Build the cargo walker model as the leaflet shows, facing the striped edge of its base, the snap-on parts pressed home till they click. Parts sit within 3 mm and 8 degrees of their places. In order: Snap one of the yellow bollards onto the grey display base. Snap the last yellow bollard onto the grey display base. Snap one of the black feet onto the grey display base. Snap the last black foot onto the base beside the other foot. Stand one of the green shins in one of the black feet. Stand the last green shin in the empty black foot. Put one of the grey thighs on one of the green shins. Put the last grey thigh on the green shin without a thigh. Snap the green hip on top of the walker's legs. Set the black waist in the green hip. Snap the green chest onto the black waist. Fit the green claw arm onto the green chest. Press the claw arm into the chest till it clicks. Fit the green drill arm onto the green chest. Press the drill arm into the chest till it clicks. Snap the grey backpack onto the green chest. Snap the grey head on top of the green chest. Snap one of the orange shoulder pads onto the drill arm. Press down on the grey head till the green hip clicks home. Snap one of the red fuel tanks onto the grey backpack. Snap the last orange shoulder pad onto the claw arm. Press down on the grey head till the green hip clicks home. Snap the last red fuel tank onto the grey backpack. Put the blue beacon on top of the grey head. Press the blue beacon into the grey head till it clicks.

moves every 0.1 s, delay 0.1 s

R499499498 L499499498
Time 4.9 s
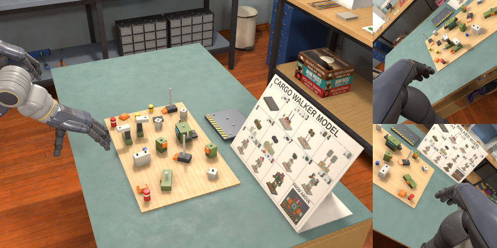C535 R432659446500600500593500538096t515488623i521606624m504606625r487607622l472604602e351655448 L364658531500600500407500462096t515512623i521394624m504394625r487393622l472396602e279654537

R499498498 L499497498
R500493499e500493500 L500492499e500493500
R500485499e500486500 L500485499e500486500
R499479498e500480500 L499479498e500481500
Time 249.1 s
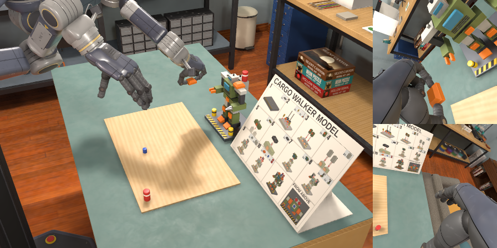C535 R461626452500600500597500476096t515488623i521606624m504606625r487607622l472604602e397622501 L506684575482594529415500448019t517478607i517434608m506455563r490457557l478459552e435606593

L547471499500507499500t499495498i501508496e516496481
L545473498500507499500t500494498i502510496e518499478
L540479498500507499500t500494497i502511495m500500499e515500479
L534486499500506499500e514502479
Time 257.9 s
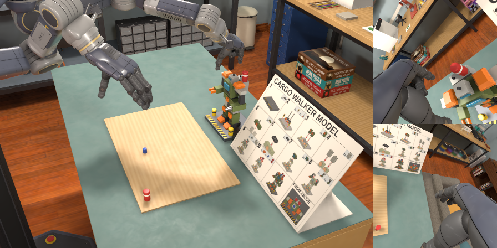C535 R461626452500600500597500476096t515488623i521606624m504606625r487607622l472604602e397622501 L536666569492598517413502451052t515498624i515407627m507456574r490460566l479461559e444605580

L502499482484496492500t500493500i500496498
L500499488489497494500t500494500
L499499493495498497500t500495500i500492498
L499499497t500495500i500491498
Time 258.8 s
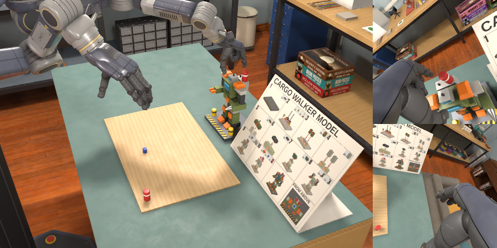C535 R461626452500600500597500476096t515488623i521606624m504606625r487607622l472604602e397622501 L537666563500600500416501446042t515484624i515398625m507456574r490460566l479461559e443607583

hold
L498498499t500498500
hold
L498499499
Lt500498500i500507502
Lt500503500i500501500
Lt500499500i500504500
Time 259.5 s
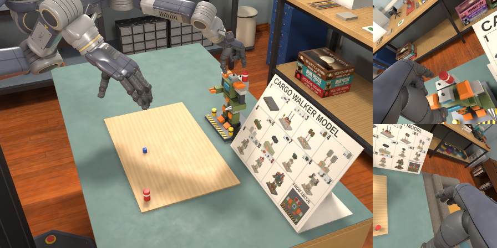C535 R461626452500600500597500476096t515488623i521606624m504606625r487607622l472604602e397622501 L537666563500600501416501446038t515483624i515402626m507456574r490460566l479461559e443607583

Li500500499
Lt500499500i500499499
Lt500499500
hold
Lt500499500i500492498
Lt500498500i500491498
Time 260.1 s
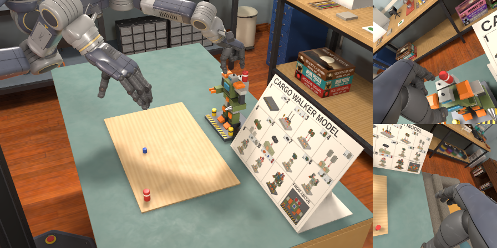C535 R461626452500600500597500476096t515488623i521606624m504606625r487607622l472604602e397622501 L537666563500600500416501446035t515482624i515407627m507456574r490460566l479461559e443607583

hold
L499500499
Lt500493499i500510502
L498500499499501500500t501478495i500527504m500500497r500500498l500500498
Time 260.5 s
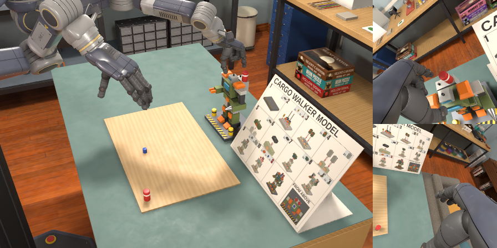C535 R461626452500600500597500476096t515488623i521606624m504606625r487607622l472604602e397622501 L537666563500600500416501446038t515480624i515399625m507456574r490460566l479461559e443607583

L498500499t500499500i500503499m500500501r500500501l500500501
L499501499t500503501i500495498m500500501r500500501l500500501
Lt499507503
L499500499t500502501i500499499
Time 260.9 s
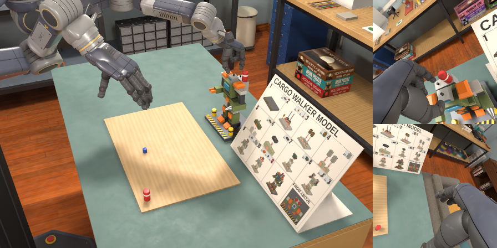C535 R461626452500600500597500476096t515488623i521606624m504606625r487607622l472604602e397622501 L537667562500600499415500447028t515474624i515407626m507456574r490460566l478461560e443608583

L498501499t500498500
L498501499t500496500i500504500
Lt500497500i500504500
L498500499i500504500
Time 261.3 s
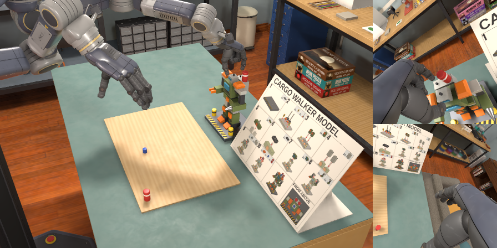C535 R461626452500600500597500476096t515488623i521606624m504606625r487607622l472604602e397622501 L537668562500600500415500447025t515472624i515409626m507456574r490460566l478461560e443608583

L498501499t500497500i500504500
Li500504500
Li500504500
Lt500498500i500504500
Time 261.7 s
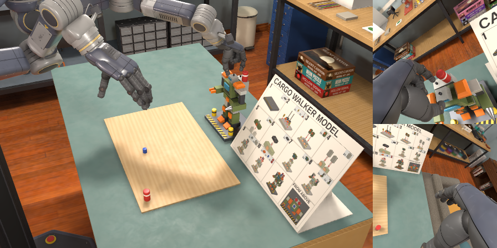C535 R461626452500600500597500476096t515488623i521606624m504606625r487607622l472604602e397622501 L537668562500600500415500447019t515469624i515414626m507456574r490460566l478461560e443608583

Lt500498500i500504500
Lt500498500i500504500
Lt500497500i500504500
Lt500497500i500505500
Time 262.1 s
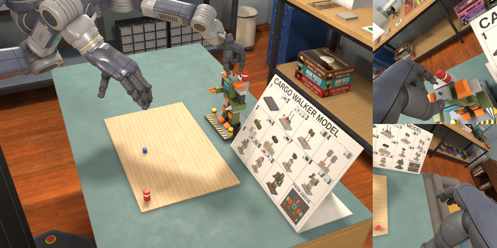C535 R461626452500600500597500476096t515488623i521606624m504606625r487607622l472604602e397622501 L537668562500600500415500447015t516467624i515419626m507456574r490460566l478461560e443608583

Lt499497500i499505500
Lt499497500i499505500
Li500506500
L499501499t500498500i500506500
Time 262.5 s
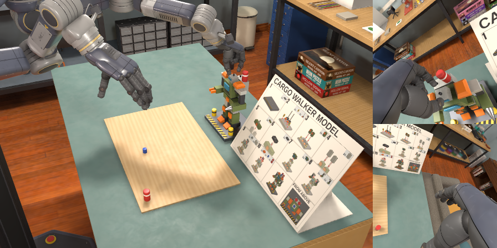C535 R461626452500600500597500476096t515488623i521606624m504606625r487607622l472604602e397622501 L537668562500600500415500447008t515464625i515425626m507456574r490460566l478461560e443608583

L499504499i500506500
L499506499i500506500
L498506500i500506500
L498506500i500507500
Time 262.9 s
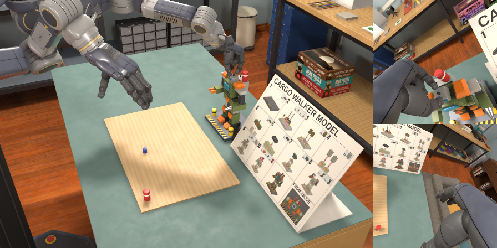C535 R461626452500600500597500476096t515488623i521606624m504606625r487607622l472604602e397622501 L537670562500600500415500447003t515462625i515432626m507456574r490460566l478461560e443610583

L498507499i500506500
L497509499i501507500
L497512498t501489496i502513496m500500499r500500499l501500499
L497513498t501488496i502516495m500500497r500500497l501500498
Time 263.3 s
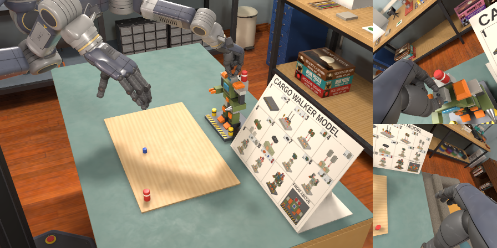C535 R461626452500600500597500476096t515488623i521606624m504606625r487607622l472604602e397622501 L538671563502600500415502447001t515462624i515435627m507456574r490460566l478461560e443610583

L496514498t501488496i502515495l501500497
L496514498t502488496i503516495m500500497r500500497
Lt502487495i503517494m500500497r500499498l500500498
Lt502486495i503519494m500500497r500499498l500499498
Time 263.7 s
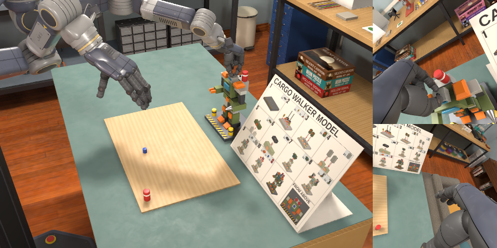C535 R460626452500600500597500476096t515488623i521606624m504606625r487607622l472604602e397622501 L538671563503600501415503447000t515460624i515436626m507456571r490460563l479461557e443611583

Lt501484494i503520493r500499498
Lt502484493m500500498
L496508498500500502500t502488495i503518494m499500500
L496498498500500500500t501501499i502507498m500500502r500500502l500500502
L493489494t500515500i500496499m500500502r500501504l500502503
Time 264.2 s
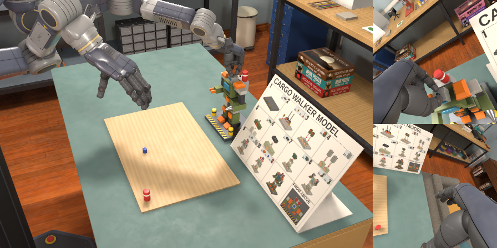C535 R461626452500600500597500476096t515488623i521606624m504606625r487607622l472604602e397622501 L538671563502600501415503447000t515460624i515436626m506456568r490459561l479460555e443610584

L489481488500501500500t500519501i500492500m500500502r500501505
L482486478500503500500t499517501m500500502r500500502l500501502e499490502
L474502469500505500500m500500502r500500502e497497504
L470515462500506500500m500500502l500499501e499505502
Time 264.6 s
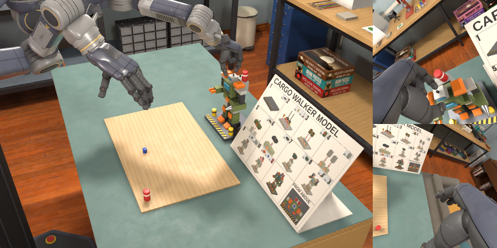C535 R461626452500600500597500476096t515488623i521606624m504606625r487607622l472604602e397622501 L532667556503600501414503450020t515477624i515428626m507456571r490460565l478462558e441607586

L470521458500506501500m500500502e502509498
L470522456500507501500e504509494
L468523456500507501500m500500502e504509494
L466521456499507501500e507510489
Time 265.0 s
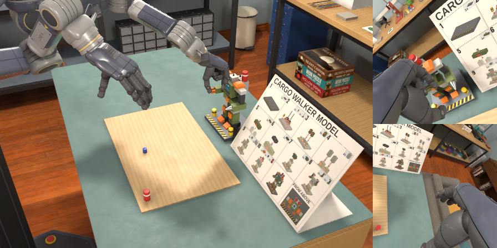C535 R461626452500600500597500476096t515488623i521606624m504606625r487607622l472604602e397622501 L519676537502600501409502459022t515479624i515428626m507456573r490460566l478461559e442611584

L466521456500507501500e508512487
L467521456500507500500e509513484
L467522456500507500500e510515480
L468522456500507501500e510515478
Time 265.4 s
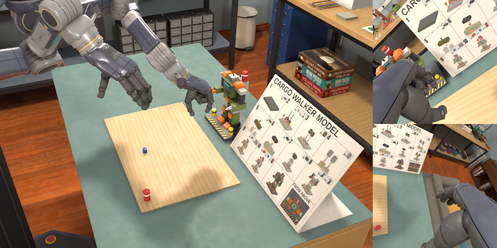C535 R461626452500600500597500476096t515488623i521606624m504606625r487607622l472604602e397622501 L504686518502600500405502469022t515479624i515428626m507456574r490460566l478461559e446616578

L468523456500506501500e510517475
L467522457500506500500e510516471
L467521456500507500500e509515469
L467521456500507501500e507517467
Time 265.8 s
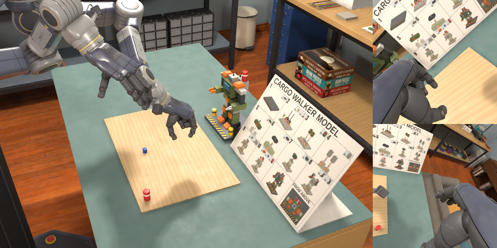C535 R461626452500600500597500476096t515488623i521606624m504606625r487607622l472604602e397622501 L490696499501600500402501479022t515479624i515428626m507456574r490460566l478461559e450623565

L467521456500507501500e505518465
L468522457500507500500e503518463
L468522457500507500500e501517461
L470520461500506500500e499515463
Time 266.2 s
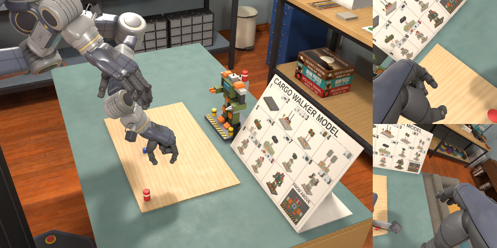C535 R461626452500600500597500476096t515488623i521606624m504606625r487607622l472604602e397622501 L476706479501600500401501490022t515479624i515428626m507456574r490460566l478461559e451631548

L474516466500505500500e497513468
L482511476500504500500e497508478
L490506488e498504489
L496502496
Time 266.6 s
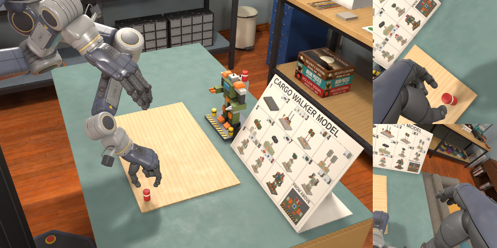C535 R461626452500600500597500476096t515488623i521606624m504606625r487607622l472604602e397622501 L467713466500600501400500497022t515479624i515428626m507456574r490460566l478461559e450635538

L498500499
hold
hold
L499500500i499501499
L500505500t500497500i500504499r500500499
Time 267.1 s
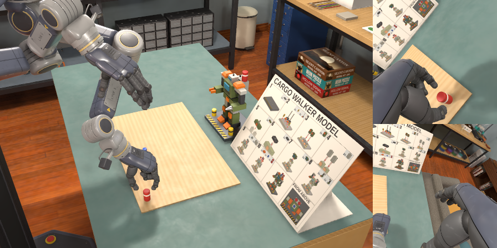C535 R461626452500600500597500476096t515488623i521606624m504606625r487607622l472604602e397622501 L466713466500600500400500497022t515479624i515428626m507456574r490460566l478461559e450635538

L501510501t501493499i501508498m500500498r500499498l501500499
L501512501t500498500i500502500m499500500r500500499l501500500
L500511500t500501501i500498501r500500501
L499506500m500500501r500500501l500500501
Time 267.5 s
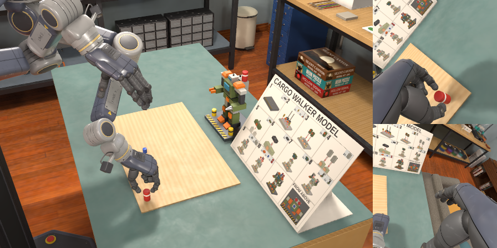C535 R461626452500600500597500476096t515488623i521606624m504606625r487607622l472604602e397622501 L467718466500600500400500497015t515475624i516433625m506456573r490460565l479461559e449638537

Lt500502500
hold
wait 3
L499500499
L500500499
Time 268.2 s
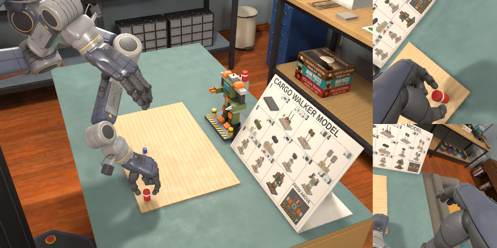C535 R461626452500600500597500476096t515488623i521606624m504606625r487607622l472604602e397622501 L467719466500600500400500497020t515478624i516430626m506456574r490460566l479461560e449638537

hold
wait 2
Lt500495500i500506500
hold
Li500506499
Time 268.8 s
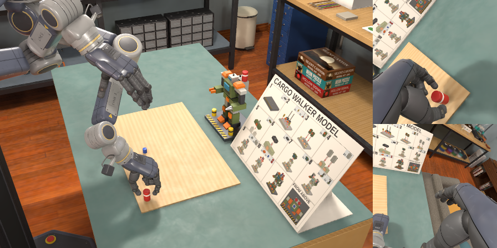C535 R461626452500600500597500476096t515488623i521606624m504606625r487607622l472604602e397622501 L467719466500600500400500497016t515476624i516432626m506456574r490460566l479461560e449638537

Lt500496500i500506499
Li500505500
Lt500497500
Lt500499500i499500500
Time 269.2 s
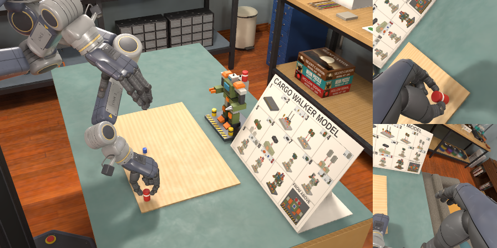C535 R461626452500600500597500476096t515488623i521606624m504606625r487607622l472604602e397622501 L467719466500600500400500497009t515472624i516438626m506456574r490460566l479461560e449638537

Lt500494499i500505498m500500499r500500499l500500499
Lt501489497i502510496m500500497r500500497l500500497
Lt501486496i502513496l501500497
L499497500m500500497r500500497
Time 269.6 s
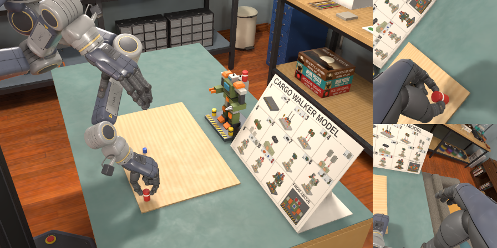C535 R461626452500600500597500476096t515488623i521606624m504606625r487607622l472604602e397622501 L467719466500600500400500497007t515470624i516439625m507456572r490460564l479461557e449638537

L499492500t501486496i502513496m500500497r500500497l501499498
L500481502m500500497l500500498
L502468504m500500497r500500497l500500498e507482510
L508462512500501500500m500500497r500500497l500500498e509475518
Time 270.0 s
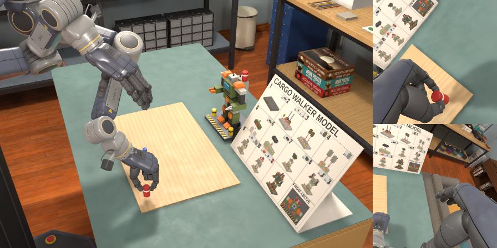C535 R461626452500600500597500476096t515488623i521606624m504606625r487607622l472604602e397622501 L468711467500600500400500497007t515470624i516440625m507456568r491460561l479460555e451634540

L516462523e507475530
L524466533500501501500m500500497r500499497l500499498e503478541
L530473541500502500500e499478546
L532477544500502500500m500500497l500499498e495478546
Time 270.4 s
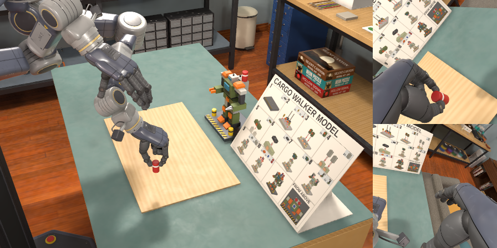C535 R461626452500600500597500476096t515488623i521606624m504606625r487607622l472604602e397622501 L478696481500600500400500499007t515470624i516440625m507456565r491459557l479459552e452623556

L532478544500502500500m500499498r499499499e491480543
L532478544e488482540
L532478543500502500500e486482537
L532478543r500498499l500499500e485484533
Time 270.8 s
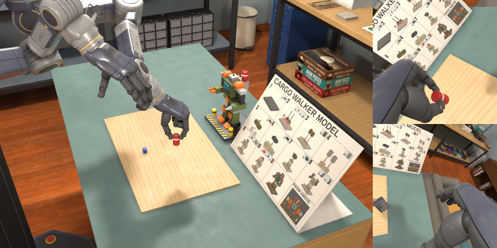C535 R461626452500600500597500476096t515488623i521606624m504606625r487607622l472604602e397622501 L493686501500600500400500502007t515470624i516440625m507455563r490458557l478459551e447615575

L532479544500501500500e484485530
L532478544500502500500e485486526
L533478544e485487520
L532478543500502499500e487490517
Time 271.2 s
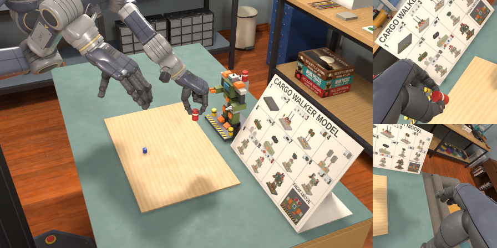C535 R461626452500600500597500476096t515488623i521606624m504606625r487607622l472604602e397622501 L508677521500600500400500504008t515470624i516439625m507455563r490457556l478458551e440608587

L532478543e489492513
L532478544500502500500e492493509
L532478544500502500500
L532477544501502499500
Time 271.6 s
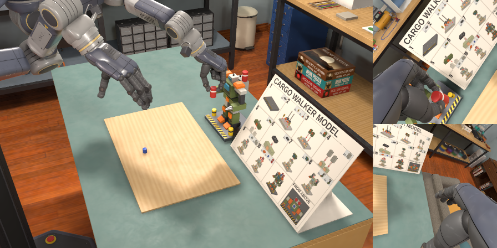C535 R461626452500600500597500476096t515488623i521606624m504606625r487607622l472604602e397622501 L524667541500600499400500507008t515470624i516439625m507455563r490457556l478458551e436605592

L531479544501502499500
L531479543
L531480542500502500500e511503487
L528487538e515504482
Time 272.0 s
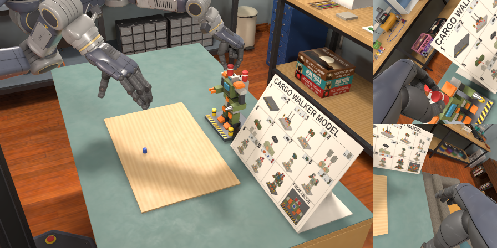C535 R461626452500600500597500476096t515488623i521606624m504606625r487607622l472604602e397622501 L538658561500600499400500510007t515470624i516439625m507455563r490457556l478458551e438607590

L523499531501501499500e514507481
L514513520501501499500
L506522509
L500523503
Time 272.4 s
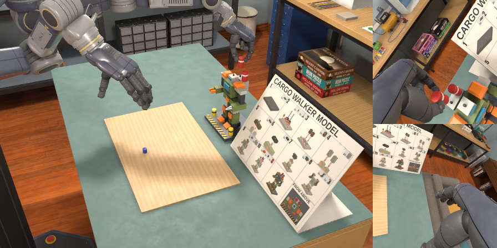C535 R461626452500600500597500476096t515488623i521606624m504606625r487607622l472604602e397622501 L546663570500600500401500511007t515470624i516439625m507455563r490457556l478458551e442611584

L498514500
L498506499
hold
hold
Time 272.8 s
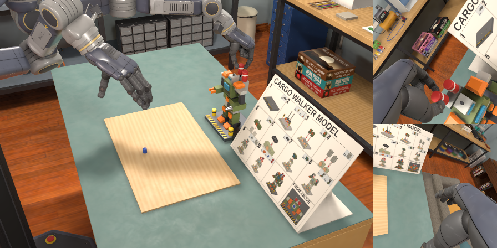C535 R461626452500600500597500476096t515488623i521606624m504606625r487607622l472604602e397622501 L546668571500600500401500511007t515470624i516439625m507455563r490457556l478458551e442614584

L498499499
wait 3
L497498499
hold
hold
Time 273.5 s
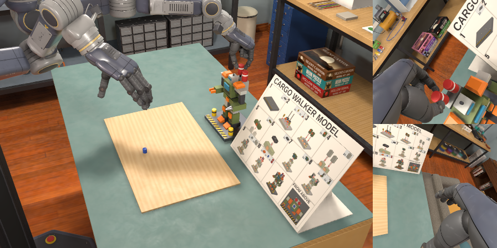C535 R461626452500600500597500476096t515488623i521606624m504606625r487607622l472604602e397622501 L546668571500600500401500511007t515470624i516439625m507455563r490457556l478458551e442614584

Lt503487496
hold
hold
L498500498500500499500
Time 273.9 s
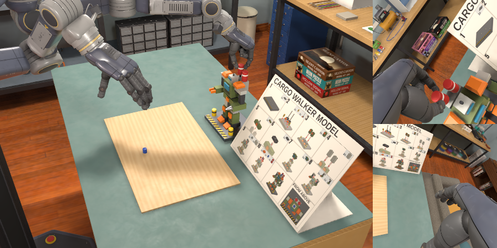C535 R461626452500600500597500476096t515488623i521606624m504606625r487607622l472604602e397622501 L546668571500600500401500511007t516470624i516439625m507455563r490457556l478458551e442614584

L498502498
L497503499500500499500
L498502499
L498502499
